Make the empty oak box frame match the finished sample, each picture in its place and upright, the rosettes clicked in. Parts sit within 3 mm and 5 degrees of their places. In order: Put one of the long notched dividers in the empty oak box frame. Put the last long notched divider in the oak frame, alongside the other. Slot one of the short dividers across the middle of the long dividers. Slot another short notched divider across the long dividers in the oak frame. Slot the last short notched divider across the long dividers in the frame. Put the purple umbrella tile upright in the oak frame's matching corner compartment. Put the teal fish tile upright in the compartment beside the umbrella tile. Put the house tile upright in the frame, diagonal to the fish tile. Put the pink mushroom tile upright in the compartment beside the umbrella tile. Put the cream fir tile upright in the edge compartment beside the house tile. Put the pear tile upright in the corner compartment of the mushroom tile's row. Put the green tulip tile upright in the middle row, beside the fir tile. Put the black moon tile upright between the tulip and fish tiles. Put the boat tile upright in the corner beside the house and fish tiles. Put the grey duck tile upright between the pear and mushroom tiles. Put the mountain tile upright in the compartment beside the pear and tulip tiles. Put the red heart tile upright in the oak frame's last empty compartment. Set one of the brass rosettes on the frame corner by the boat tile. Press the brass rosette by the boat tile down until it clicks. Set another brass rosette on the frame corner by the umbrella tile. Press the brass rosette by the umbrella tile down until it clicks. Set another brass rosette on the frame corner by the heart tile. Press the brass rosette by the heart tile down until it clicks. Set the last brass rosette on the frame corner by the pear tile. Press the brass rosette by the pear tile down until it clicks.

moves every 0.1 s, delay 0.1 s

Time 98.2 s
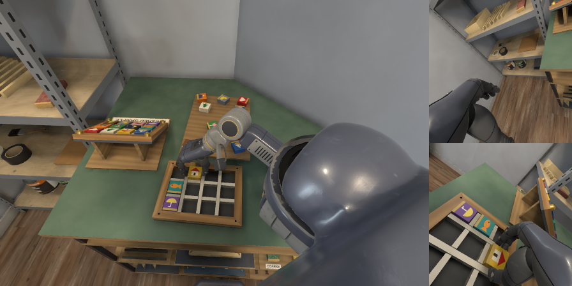C548 R479635338500600498401500511038t516519624i524572626m507572625r490543556l478542551e568612303 L374594235500600500567500426096t515512623i521394624m504394625r487393622l472396602e400594157 E457549

Rt500498500i500502500m500502500
R500498500t500497500i500504500m500503500
R500497500t500496500i500504500m500504500
R501494500t500494500i500509500m500509500r500498503l500498504
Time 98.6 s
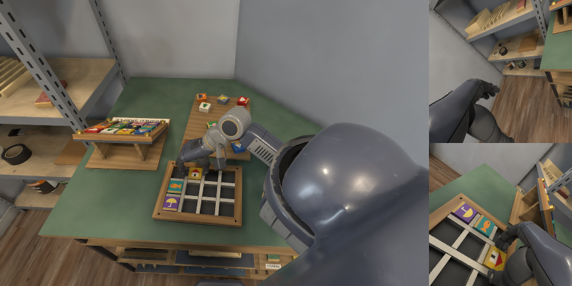C548 R479634338500600498401500511044t516516624i524575626m507574625r490543556l478542551e568612303 L374594235500600500567500426096t515512623i521394624m504394625r487393622l472396602e400594157 E457549

R501486500t500496500r500497504l500499503
R502478503r500498506l501498506
R508477521500499500500i500501500l501500503
R514479540500498500500l500500503
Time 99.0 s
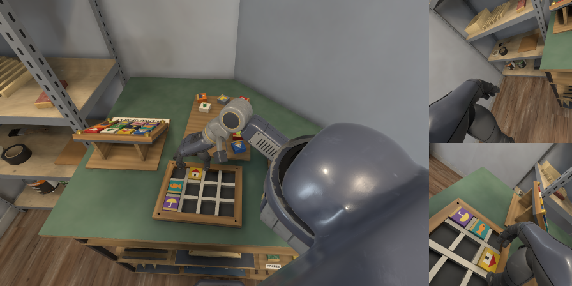C548 R480627340500600498401500511056t516511624i524582626m507583625r490540561l478540556e568609307 L374594235500600500567500426096t515512623i521394624m504394625r487393622l472396602e400594157 E457549

R518487554501497500500r500500502l500500502e502476526
R519497561501496500500r500500502e500478524
R519506558501496500500r500500502e495484520
R516513549502497500500r500500502l501500501e493491515
